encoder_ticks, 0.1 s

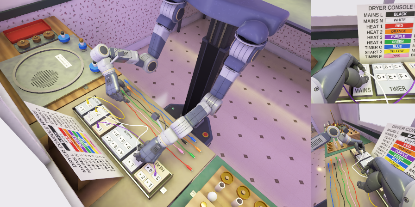R joints -3 40 13 79 46 -109 -17, 503 -71 175, -40 46 -79, 75 66 0, 15, tips 15 26 125, 15 68 125, 6 43 74, -10 40 66, -22 39 60. L joints 1 27 4 80 21 -63 20, 627 139 88, 15 -54 -83, -97 -25 -1, 5, tips 15 -32 125, 15 -61 126, 6 -44 74, -10 -40 66, -22 -39 59. Torso joints 575. Base. Camera 883 437 920, -47 -41 -78, -71 70 7
2012,2500,2199,2951,2568,812,1859,15,15,26,125,15,68,125,6,43,74,-10,40,66,-22,39,60,2059,2361,2090,2962,2281,1329,2271,5,15,-32,125,15,-61,126,6,-44,74,-10,-40,66,-22,-39,59,575,0,0,2048

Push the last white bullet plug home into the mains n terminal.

2012,2500,2199,2951,2567,812,1859,15,15,26,125,15,69,125,6,44,74,-10,40,66,-21,39,59,2059,2361,2090,2958,2282,1333,2269,0,15,-37,124,16,-54,126,6,-44,74,-10,-40,65,-21,-39,60,575,0,0,2048
